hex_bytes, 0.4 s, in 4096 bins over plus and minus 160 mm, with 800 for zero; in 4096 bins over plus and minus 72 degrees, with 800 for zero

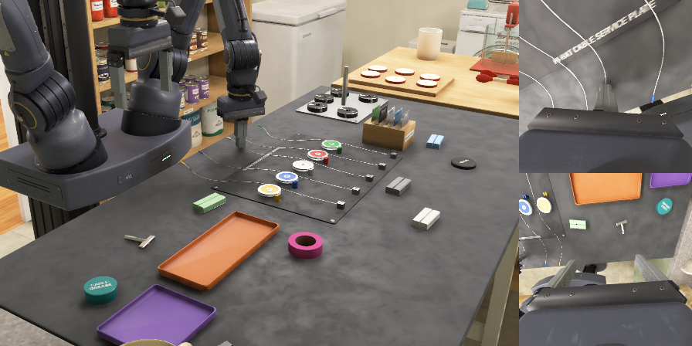R -203 320 1037, 0 100 0, -52 0 -85, 110. L -43 566 1415, -2 100 2, -89 -1 -45, 0. Base. Camera 584, 0 42 91, 100 -1 0

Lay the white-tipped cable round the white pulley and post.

8008008008008008000007B57B87BF7D7793697FFF800800800
